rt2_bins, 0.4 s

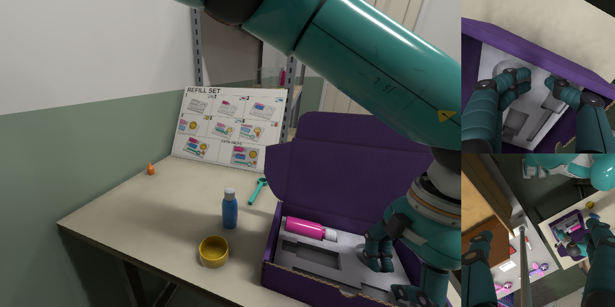R 230 -191 470, 2 19 -98, -1 98 19, 126, tips 0 -75 146, 12 74 147, -12 74 147. L 484 29 28, 7 4 -100, -70 -70 -8, 17, tips 0 17 143, 12 -17 146, -12 -17 146. Base. Head 46 24. Camera 173 66 324, 64 66 -40, 72 -70 0

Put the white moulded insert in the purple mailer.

0 128 128 128 128 128 128 0 128 128 128 128 128 128 128 128 128 128 128 123 128 128 128 251 128 128 128 128 128 128 128 128 128 128 128 128 128 128
